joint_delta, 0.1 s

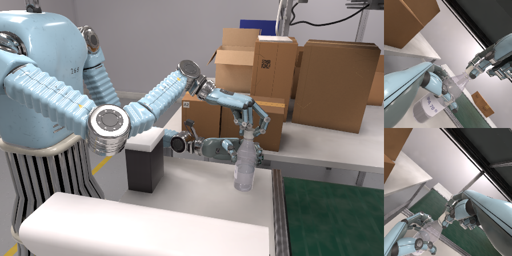R joints 64 15 -49 88 3 -86 62, 650 68 198, 17 -5 -98, 98 -1 18, 23, tips 16 71 126, 26 110 127, 6 111 128, -10 64 58, -22 63 51. L joints 17 6 -9 81 13 -2 85, 654 68 110, 48 -88 0, -88 -48 0, 62, tips 16 -43 128, 25 -122 128, 6 -122 128, -11 -123 122, -27 -121 107. Torso joints 392. Camera 658 -730 542, -20 90 -40, 97 23 2

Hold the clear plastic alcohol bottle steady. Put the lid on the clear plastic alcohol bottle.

R536416496394427401582485t501513496i498489498m500489497r500501500l501500500 L500500500499500502500485t499488501i498513499m500507499r500503500l500500500
